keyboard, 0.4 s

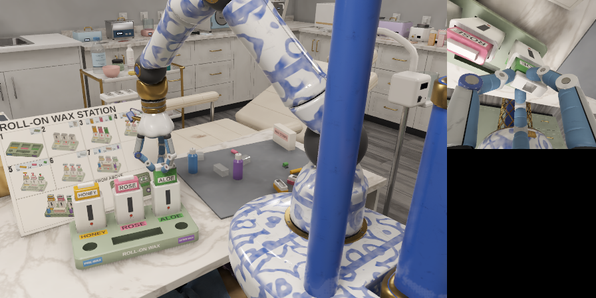R -161 453 944, 3 100 0, 92 -3 39, 21, tips 0 -18 145, 16 7 146, -18 8 146. Base. Camera 622, 0 39 92, 100 -1 0

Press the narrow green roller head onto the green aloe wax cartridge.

> r13 x15 thumb 0 -2 1 index 3 2 1 middle -3 2 1
